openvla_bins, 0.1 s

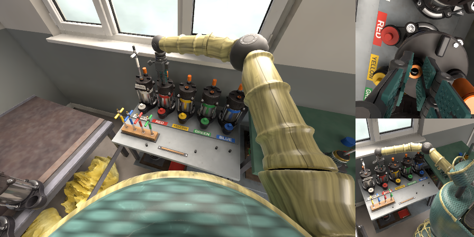R -102 -266 889, 0 64 77, 29 -73 62, 17. Base. Camera 821, 0 -64 -77

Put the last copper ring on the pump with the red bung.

128 128 129 128 128 128 32 128 128 128
